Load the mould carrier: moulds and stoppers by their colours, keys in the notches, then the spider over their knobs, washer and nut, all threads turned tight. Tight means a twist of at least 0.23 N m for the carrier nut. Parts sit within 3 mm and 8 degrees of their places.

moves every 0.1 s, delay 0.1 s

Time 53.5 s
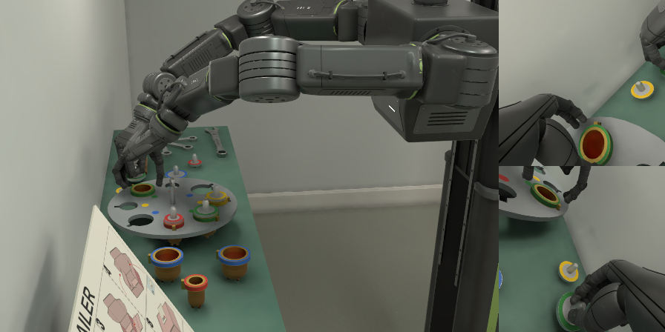C523 R438652597500600500432500427004t513529604i520545605m506547606r492534551l482533546e510576650 L448639554500600500600500505056t513495605i520427605m505426605r491465551l482467546e511566496

R511464463r500500498l500501498 L507494461500504500500t500499500i500501500
R514468452 L508498448500505500500
R515472446 L509499441500505500500i500499500e516494449
R516481442r500501498l500501499 L510499438500506500500e519492450
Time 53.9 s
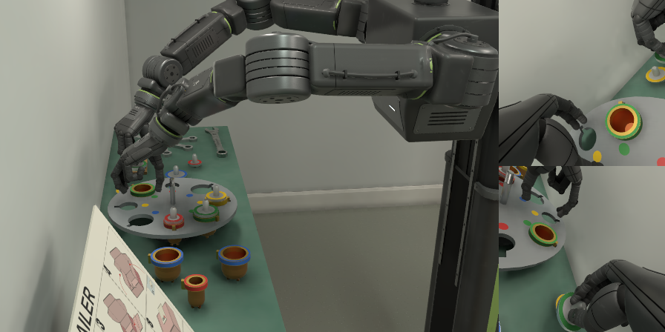C523 R441641587500600500432500426004t513530604i520545605m505547605r492533549l482534544e508567647 L450637542500600500600500500052t513493605i520429605m505428605r491467555l482467550e513563484

R517489441e485490467 L510499438500506500500
R516495444e486497467 L510499437500506500500
R515498449e488498468 L510500437500506500500
R511500462t500509497i500497499r499501499l500500499e491499474 L510500438500506499500
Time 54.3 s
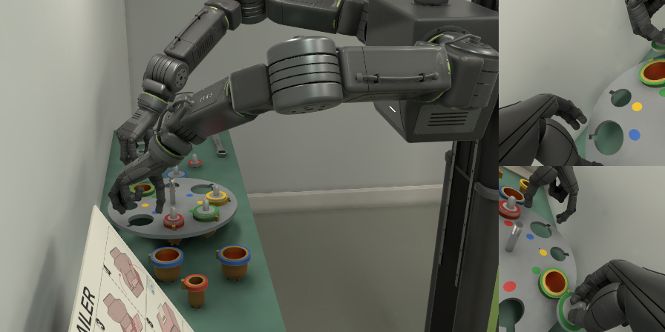C523 R446636563500600501432500426004t513530604i520545605m505547605r492534548l482535543e504561636 L453637517499600500600501492053t513493605i520428605m505428605r491467555l482467550e521560465

R508500475 L510500438500506499500e532506459
R505500488 L510499438500506500500e533508462
R503500495 L510499439500506500500e533508466
L509500443499506500500e530510472
